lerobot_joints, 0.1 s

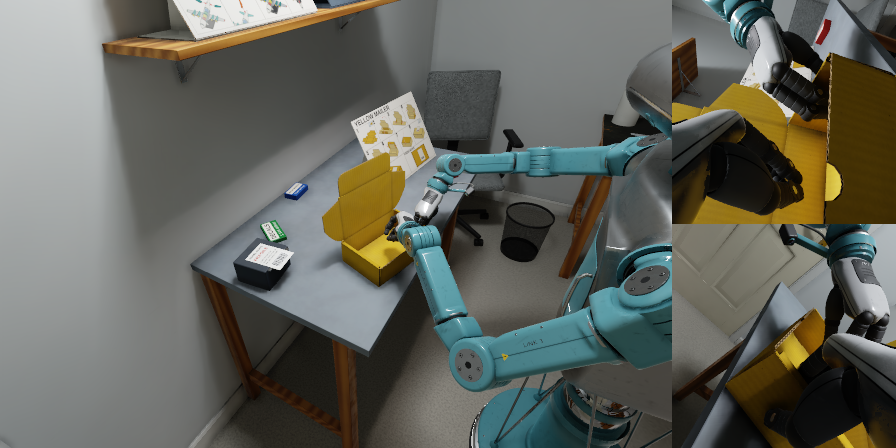R joints 66 37 -61 85 90 -58 -51, 555 -115 42, 15 10 -98, 12 99 12, 3, tips 15 38 122, 16 56 124, 5 56 122. L joints 45 12 -40 94 32 -48 -31, 605 -14 80, 59 -13 -79, -31 87 -37, 0, tips 15 -40 124, 21 -53 126, 4 -54 126. Torso joints 266. Base. Camera 260 734 734, 47 -65 -60, -83 -55 -5
{"right_j1.pos": 65.8, "right_j2.pos": 36.9, "right_j3.pos": -61.2, "right_j4.pos": 85.4, "right_j5.pos": 90.0, "right_j6.pos": -57.9, "right_j7.pos": -51.2, "right_grip.pos": 3, "right_thumb_x.pos": 15.4, "right_thumb_y.pos": 37.6, "right_thumb_z.pos": 122.2, "right_index_x.pos": 16.4, "right_index_y.pos": 56.0, "right_index_z.pos": 123.8, "right_middle_x.pos": 4.9, "right_middle_y.pos": 55.9, "right_middle_z.pos": 122.4, "left_j1.pos": 44.6, "left_j2.pos": 11.7, "left_j3.pos": -39.9, "left_j4.pos": 94.5, "left_j5.pos": 32.0, "left_j6.pos": -47.7, "left_j7.pos": -30.8, "left_grip.pos": 0, "left_thumb_x.pos": 15.2, "left_thumb_y.pos": -40.4, "left_thumb_z.pos": 124.5, "left_index_x.pos": 21.0, "left_index_y.pos": -52.5, "left_index_z.pos": 126.1, "left_middle_x.pos": 3.9, "left_middle_y.pos": -54.0, "left_middle_z.pos": 125.7, "t1.pos": 266.4, "forward.pos": 0.0, "left.pos": 0.0, "turn_left.pos": 0.0}

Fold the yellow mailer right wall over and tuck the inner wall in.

{"right_j1.pos": 65.7, "right_j2.pos": 36.8, "right_j3.pos": -61.3, "right_j4.pos": 85.3, "right_j5.pos": 89.9, "right_j6.pos": -57.8, "right_j7.pos": -51.3, "right_grip.pos": 0, "right_thumb_x.pos": 18.4, "right_thumb_y.pos": 63.6, "right_thumb_z.pos": 109.2, "right_index_x.pos": 19.8, "right_index_y.pos": 38.0, "right_index_z.pos": 115.7, "right_middle_x.pos": 5.1, "right_middle_y.pos": 48.2, "right_middle_z.pos": 118.4, "left_j1.pos": 46.3, "left_j2.pos": 10.6, "left_j3.pos": -43.6, "left_j4.pos": 89.0, "left_j5.pos": 35.4, "left_j6.pos": -34.9, "left_j7.pos": -25.1, "left_grip.pos": 0, "left_thumb_x.pos": 16.2, "left_thumb_y.pos": -47.4, "left_thumb_z.pos": 122.5, "left_index_x.pos": 21.0, "left_index_y.pos": -45.5, "left_index_z.pos": 124.2, "left_middle_x.pos": 3.9, "left_middle_y.pos": -51.0, "left_middle_z.pos": 124.8, "t1.pos": 267.4, "forward.pos": -0.1, "left.pos": 0.0, "turn_left.pos": 0.0}
